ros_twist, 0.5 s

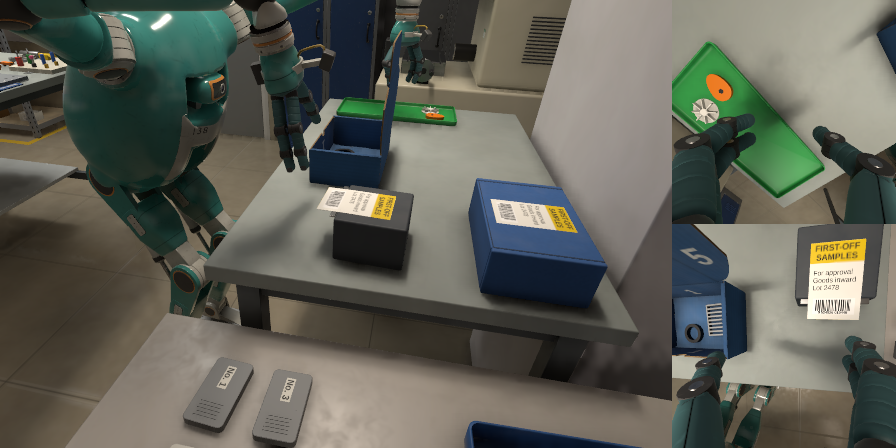R 552 -286 1000, 22 21 -95, 20 -97 -17, 126, tips 0 -75 146, 12 74 147, -12 74 147. L 583 287 979, 3 -1 -100, -55 -84 -1, 63, tips 0 41 146, 12 -40 147, -12 -39 147. Base. Camera 822 -882 1246, -28 79 -54, 93 35 3

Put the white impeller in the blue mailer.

right_twist: {linear: {x: 0.000, y: 0.000, z: 0.000}, angular: {x: 0.00, y: 0.00, z: 0.00}}
right_gripper: {position: 0.126}
right_thumb: {thumb_x: 0.000, thumb_y: 0.000, thumb_z: 0.000}
right_index: {index_x: 0.000, index_y: 0.000, index_z: 0.000}
right_middle: {middle_x: 0.000, middle_y: 0.000, middle_z: 0.000}
left_twist: {linear: {x: 0.118, y: 0.224, z: -0.015}, angular: {x: 0.01, y: 0.03, z: -0.47}}
left_gripper: {position: 0.064}
left_thumb: {thumb_x: 0.000, thumb_y: 0.000, thumb_z: 0.000}
left_index: {index_x: 0.000, index_y: 0.000, index_z: 0.000}
left_middle: {middle_x: 0.000, middle_y: 0.000, middle_z: 0.000}
cmd_vel: {linear: {x: 0.000, y: 0.000}, angular: {z: 0.000}}
